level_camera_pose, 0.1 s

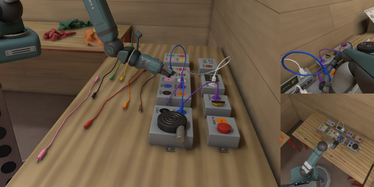R 120 375 893, 79 49 36, 41 0 -91, 1, tips 18 36 106, 19 58 107, 6 45 64. Base. Camera 481, 0 46 89, 100 0 0
R530594473579549536541500409001t500500500i500500500m500500500 B500500500

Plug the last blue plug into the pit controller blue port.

R529597476579549537542500409000t500503499i500496497m500500499
